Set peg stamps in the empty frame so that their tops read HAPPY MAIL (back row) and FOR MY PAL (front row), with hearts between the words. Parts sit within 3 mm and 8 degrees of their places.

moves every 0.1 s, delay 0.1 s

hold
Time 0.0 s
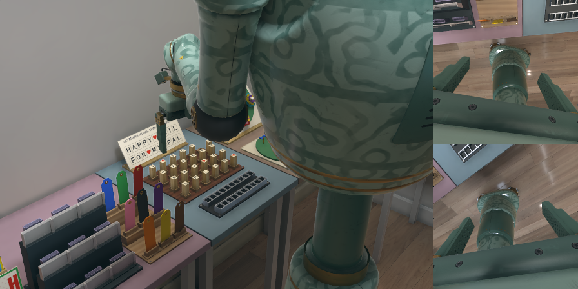C530 R547662558500600500586500550110e595603504 L483656523500600500586500551110e501602454

Le495500499
Le487500497
Le483500496
hold
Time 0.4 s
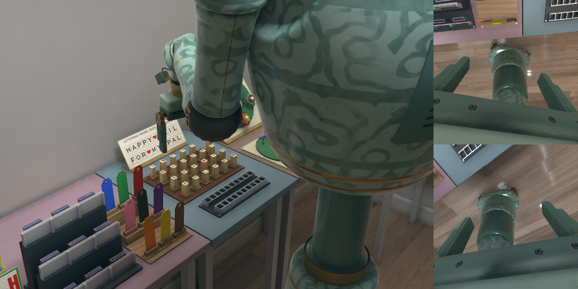C530 R547662558500600500586500550110e595603504 L483656524500600500586500551110e497602453

hold
hold
hold
B502498498
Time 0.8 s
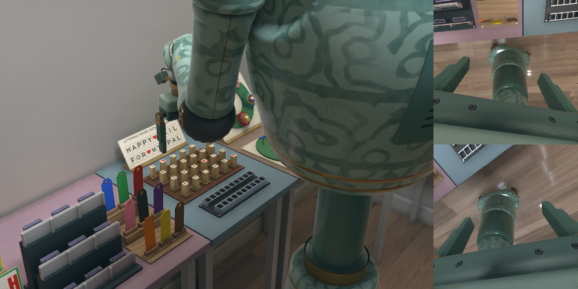C530 R547662558500600500586500550110e595603504 L483656524500600500586500551110e496602453

B504496495
B507494492
R501500501 B510492489
B513489485
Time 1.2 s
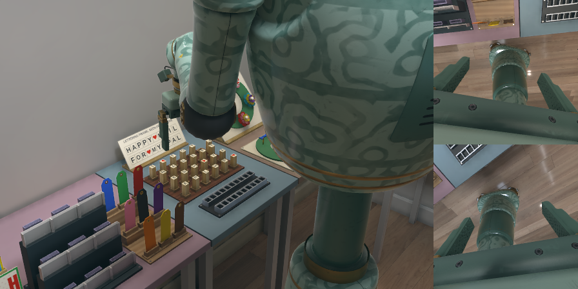C530 R550662561501600500587499549110e597603506 L485656529501600500587499549110e497602458

B515487482
B517485480
B520482478
B522480475
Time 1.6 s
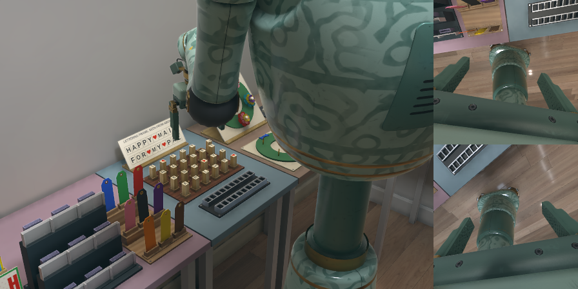C530 R558662571501600500590499543110e602603514 L492656542501600500590499544110e499602471

B524479473
B525478471
B527476469
B528474467
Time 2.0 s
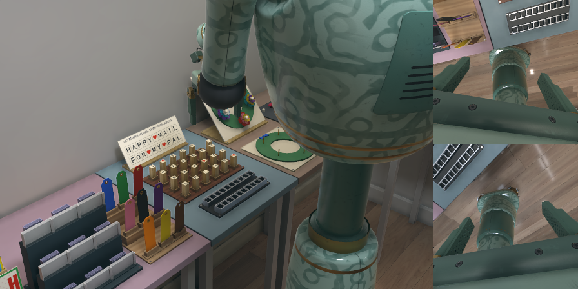C530 R571662585501600500594499535110e610603524 L503656562501600500593500536110e504602490

B529473466
B530473465
B531472464
B532472464
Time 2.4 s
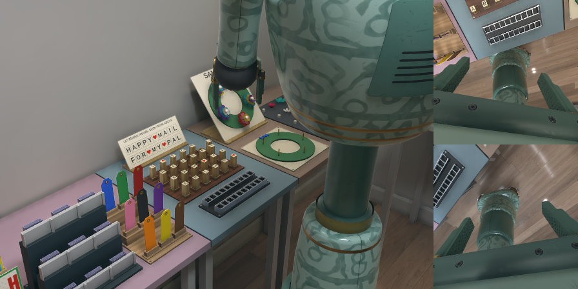C530 R589662600500600500597500525110e621603535 L518656585500600500597500526110e512602513

B532472464
B531472464
B531471463
B530472464
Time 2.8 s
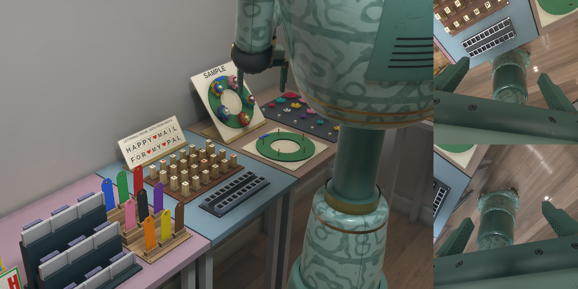C530 R609662614501600500599499515110e633603546 L537656606501600500599500515110e523602536

B530473465
B529474467
B528475468
B526477470
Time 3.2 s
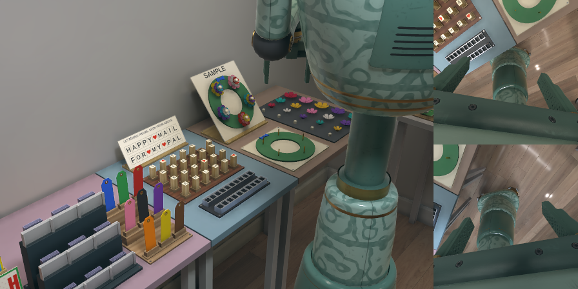C530 R628662625500600500600500504110e646603554 L556656624500600500600500505110e535601556

B525478472
B523479474
B521481476
B519483478
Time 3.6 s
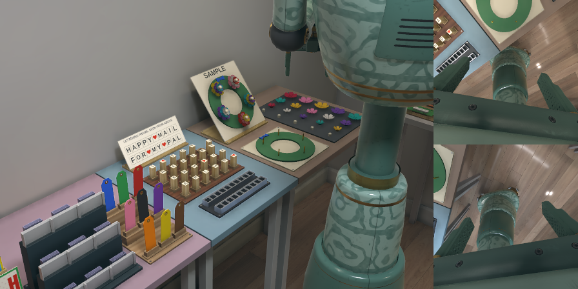C530 R645662632500600500600500496110e657603560 L573656637500600500600500497110e546601570

B516486481
B514488484
B512490486
B509492489
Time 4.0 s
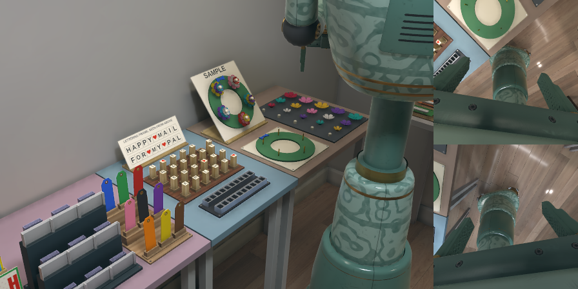C530 R655662635500600500600500491110e663603564 L583656645500600500600500492110e553601579

B506495493
B503497497
hold
hold
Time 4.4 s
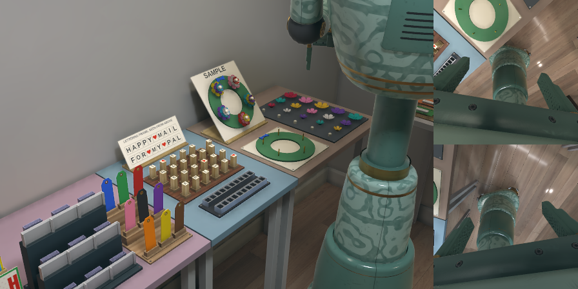C530 R658662636500600500600500490110e665603564 L587656646500600500600500491110e555602581

hold
hold
hold
L499500500
